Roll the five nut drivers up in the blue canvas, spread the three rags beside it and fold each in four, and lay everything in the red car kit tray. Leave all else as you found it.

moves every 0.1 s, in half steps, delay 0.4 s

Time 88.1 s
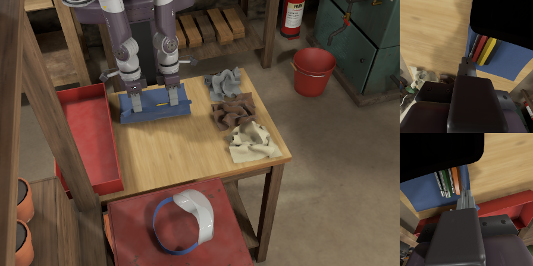C548 R437755503505598481525480405002e419635536 L468755511505598481476519595002e469635547

hold
hold
hold
hold
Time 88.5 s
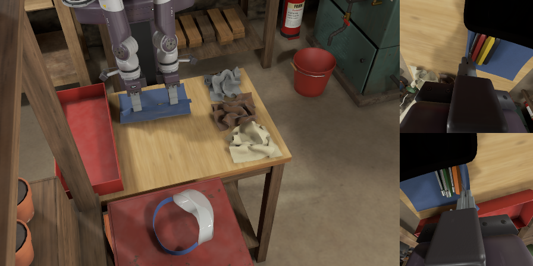C548 R437755503505598481525480405002e418635537 L468755512505598481476520595002e469635549

hold
Le499496492
hold
hold
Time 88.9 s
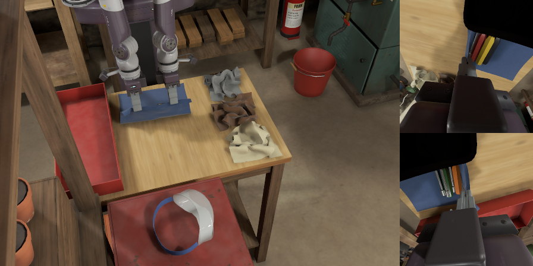C548 R437755503505598481525480405002e418635537 L468755512505598481476520595002e469635549

hold
hold
hold
hold
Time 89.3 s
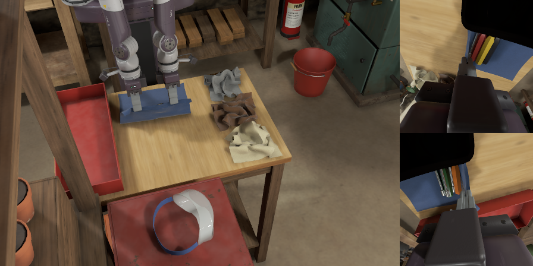C548 R437755503505598481525480405002e418635537 L468755512505598481475520595002e469634548

hold
hold
hold
R500496503
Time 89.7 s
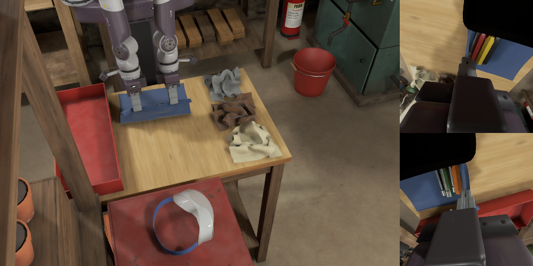C548 R437755503505598481525480405002e418635537 L468755512505598481476520595002e469634548

hold
L500498500
hold
hold
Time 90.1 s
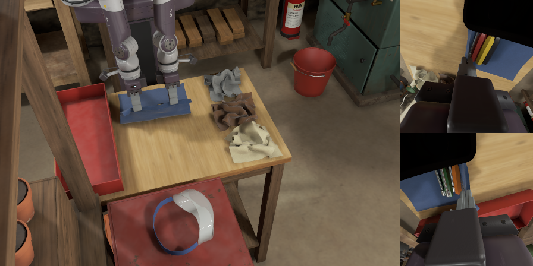C548 R437755503505598481525480405002e418635537 L468755512505598481476520595002e469634548

R497498503
hold
hold
hold
hold
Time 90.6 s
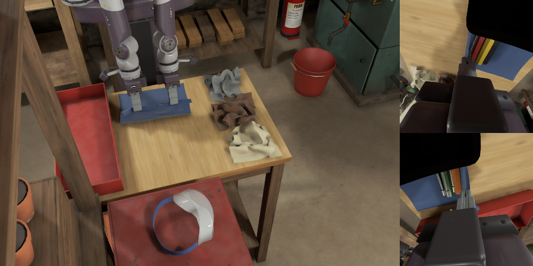C548 R437755503505598481525480405002e418635537 L468755512505598481476520595002e469634548

hold
R497498503
hold
R499496504 L499496504497500500500
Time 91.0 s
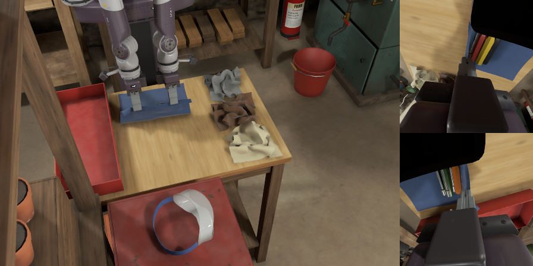C548 R437755503505598481525480405002e418635537 L468755512505598481476520595002e469634548

R499492507496500499500 L499492507494500498500
R497488510493500499500 L498488512493500496500
R496486515490500499500 L496486515491500498500
R497488516488500498500 L496490517490500497500
R496492515488502498500 L496492517490500497500
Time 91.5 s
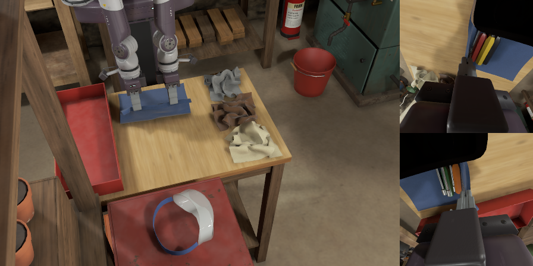C548 R437755504505598481525480405002e418635538 L468755512505598480476521595002e469634549

R494496516488502498500 L496494517487500497500e482476469
R494498519487500497500e490502528 L494498519487498497500e480474465
R493502520487500497500 L488500524483500499500
R489502522486500498500e508492512 L483498530480500499500
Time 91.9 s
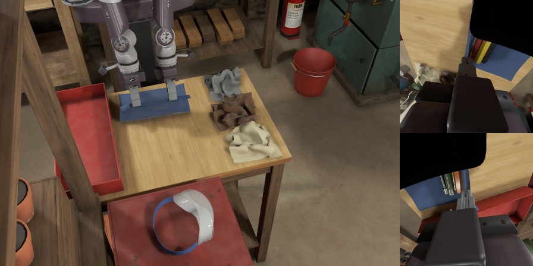C548 R436752506507596473524473407002e413635547 L467753515508596473476528593002e469635559

R492498522486500498500 L488498527486500498500
R496500520490500497500e506496505 L496500520490500499500e494506519
R497500510 L498500512
R499500504498500499500 L499500504498500499500
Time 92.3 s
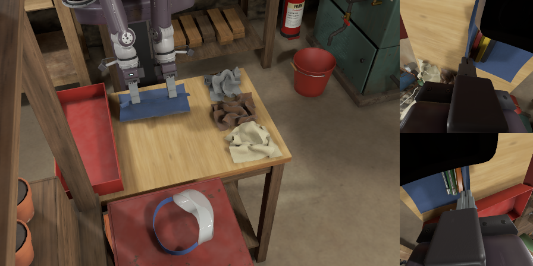C548 R435752510509593464523463410002e410637554 L466752518510593464477537590002e466634560

hold
hold
R499498502
hold
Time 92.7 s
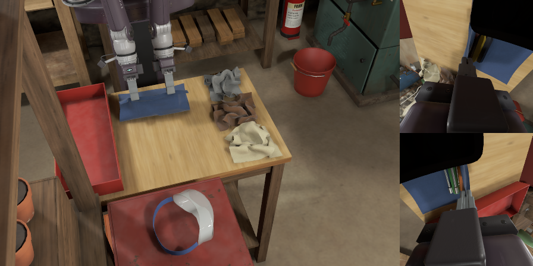C548 R434752513511590458523457413002e412636555 L465753522511590459477543587002e465634564

hold
hold
hold
hold
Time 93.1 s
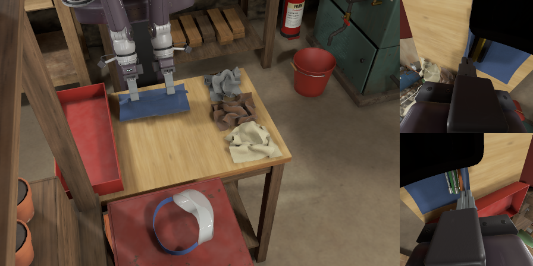C548 R434752513511590458523457413002e412636555 L465753522512590459477543587002e464634564

R500500503
hold
R500500500
hold
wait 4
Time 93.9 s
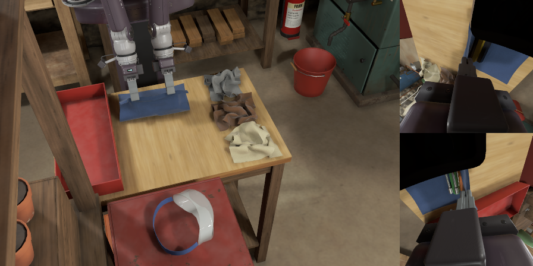C548 R435753513511590458523457413002e412636555 L465753522512590459477543587002e464634564

hold
hold
hold
hold
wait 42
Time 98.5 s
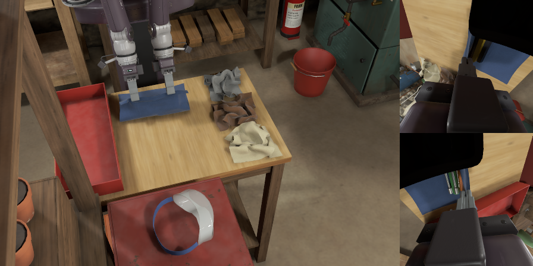C548 R435753513511590458523457413002e412636555 L465753522512590459477543587002e464634564

R500498500 L500498500
R500498497 L501498496 B498500500
R502498491 L502498491 B495500500
R505498488 L505498488 B493500500
R503498487 L504498485 B491500500
R506498481 L506498481 B489500500
R507498477 L507498477 B487500500
R506498474 L506498474 B486500500
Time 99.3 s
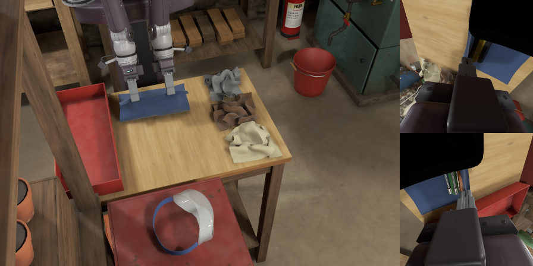C548 R435753512511590458523457413002e412636555 L465753521511590459477543588002e464634564

R506498474 L506498474 B485500500
R508498472 L508498472 B485500500
R509498471 L509498471 B484500500
R509498471 L508498472 B484500500
